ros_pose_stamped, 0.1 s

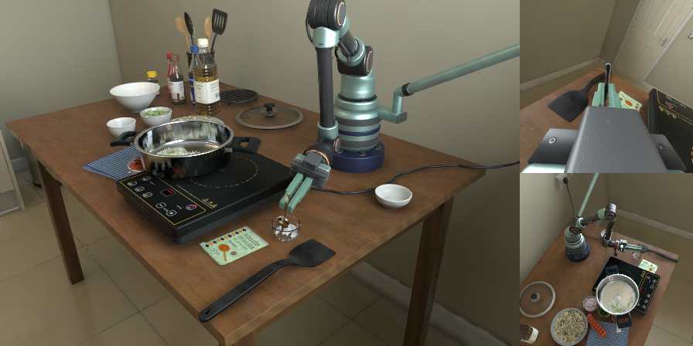R 413 161 91, 91 36 -19, 40 -88 25, 7. Camera 948 721 556, -57 -69 -45, -76 65 -3
pose: {position: {x: 0.4130, y: 0.1605, z: 0.0908}, orientation: {x: -0.734, y: -0.239, z: -0.635, w: 0.035}}
gripper: {position: 0.0066}

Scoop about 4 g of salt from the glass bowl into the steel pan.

pose: {position: {x: 0.4166, y: 0.1539, z: 0.0908}, orientation: {x: -0.778, y: -0.176, z: -0.598, w: 0.081}}
gripper: {position: 0.0000}
